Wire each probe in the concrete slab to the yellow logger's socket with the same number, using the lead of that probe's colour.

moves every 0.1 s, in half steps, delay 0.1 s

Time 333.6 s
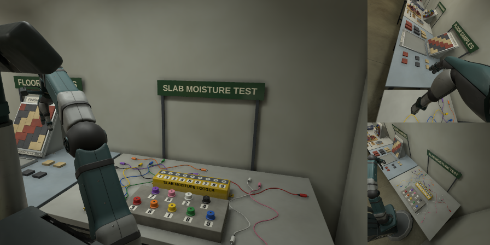C514 R368555474499600499437500578096t515488623i521606624m504606625e441543393

hold
R500498500
R500494500e500494500
R500486500e501484498
R501478498e501478498
R501474498e500472500
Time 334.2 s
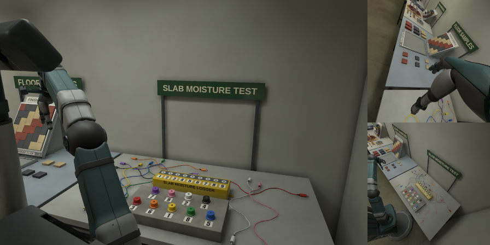C514 R368553474499600499437500578096t515488623i521606624m504606625e440542393

R500468500e500466500
R500460500e500460500
R500454500e499460502
R500450500e496462505
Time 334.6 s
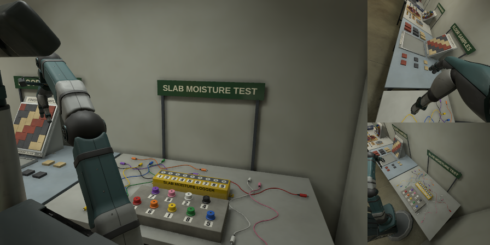C514 R368546474499600499437500578096t515488623i521606624m504606625e440535393

R500448500e495464506
R500454500e498460503
R500456500e500458500
R500456500e500458500
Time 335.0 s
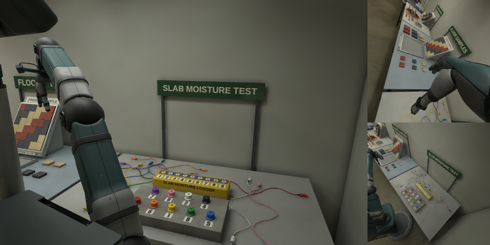C514 R368535474499600499437500578096t515488623i521606624m504606625e440527394

R500456500e500458500
R500456500e500458500
R501456498e500456500
R501460498e502456497
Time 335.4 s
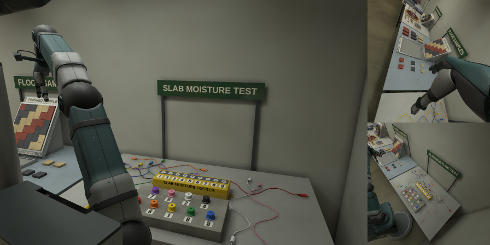C514 R368526474499600499437500578096t515488623i521606624m504606625e439518395

R500462500e502456497
R502458501e500458500
R502458501e500458500
R500456500e499460502
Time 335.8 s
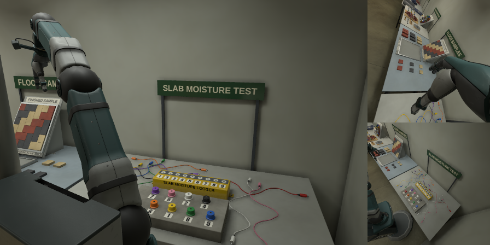C514 R368517474499600499437500578096t515488623i521606624m504606625e440508394

R500456500e500458500
R500456500e500456500
R501458498e501454498
R501460498e501456498
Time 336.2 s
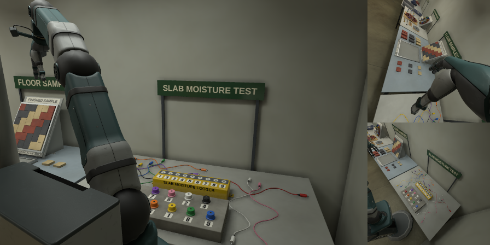C514 R368508474499600499437500578096t515488623i521606624m504606625e440499395

R500460500e501458498
R500456500e499458502
R500456500e500458500
R501456498e500458500
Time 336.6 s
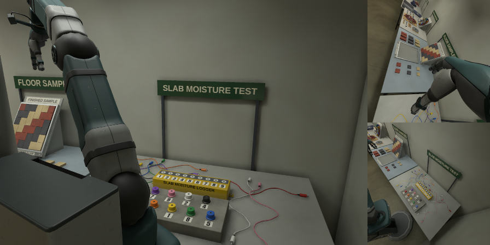C514 R368499474499600499437500578096t515488623i521606624m504606625e440490394

R501458498e500458500
R500460500e501458498
R500460500e500458500
R500456500e499460502
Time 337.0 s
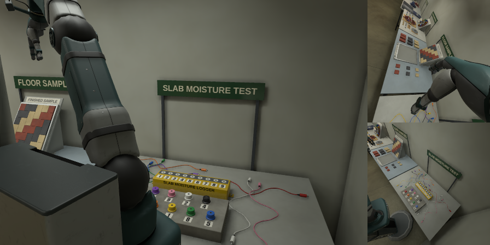C514 R368490474499600499437500578096t515488623i521606624m504606625e440481394

R500456500e499460502
R500458500e500458500
R502458501e501458498
R503460500e502456497
